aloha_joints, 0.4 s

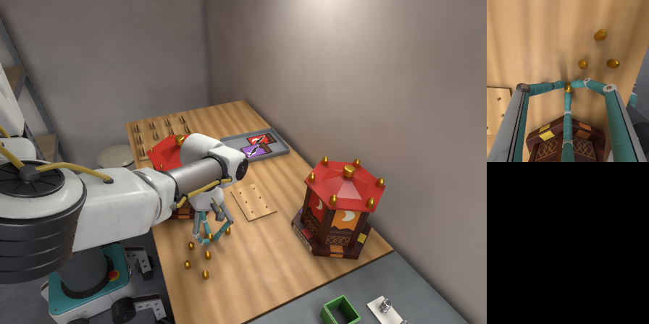R joints 70 74 -95 102 -102 67 61, 413 -371 16, 0 0 -100, -87 50 0, 14, tips 0 -12 200, 11 7 199, -13 7 199. Torso joints 435. Camera 254 -837 674, 38 68 -63, 88 -48 1
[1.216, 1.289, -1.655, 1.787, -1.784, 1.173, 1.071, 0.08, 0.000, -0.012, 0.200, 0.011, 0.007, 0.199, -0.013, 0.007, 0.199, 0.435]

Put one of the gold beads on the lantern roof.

[1.261, 1.324, -1.619, 1.837, -1.756, 1.248, 1.071, 0.00, 0.000, -0.004, 0.197, 0.001, 0.001, 0.196, -0.003, 0.001, 0.195, 0.435]
